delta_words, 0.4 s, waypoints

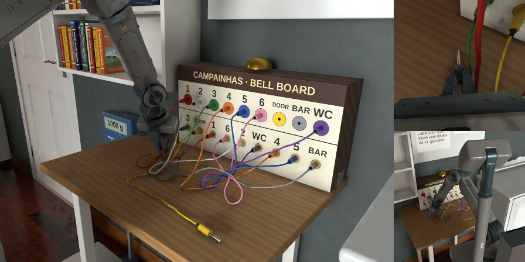R -102 368 912, 9 90 43, 98 0 -22, 12. Camera 394, 0 32 95, 100 -1 0

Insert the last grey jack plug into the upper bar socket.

R left 36 up 64 near 13 cw 2 close 12
